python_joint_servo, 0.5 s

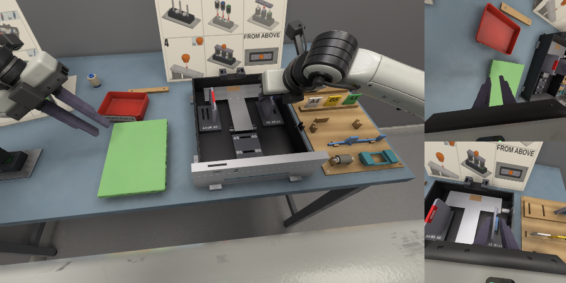R joints 64 51 -66 119 -134 83 62, 539 -211 62, 57 1 -82, 2 -100 0, 28. L joints 68 62 -60 102 -78 86 58, 454 241 84, 1 -43 -90, 35 -84 40, 24. Torso joints 343. Base. Head -6 56. Camera 141 -7 444, 56 -5 -83, -10 -100 0
right.servo_j([1.114, 0.885, -1.160, 2.075, -2.339, 1.456, 1.076])
right.gripper.move(0.028)
left.servo_j([1.184, 1.087, -1.053, 1.775, -1.364, 1.500, 1.013])
left.gripper.move(0.024)
torso.move(0.343)
base.move(0.000, 0.000, 0.000)
head.move(-0.098, 0.978)

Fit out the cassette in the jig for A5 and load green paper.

right.servo_j([1.196, 0.891, -1.097, 2.076, -2.232, 1.532, 1.033])
right.gripper.move(0.068)
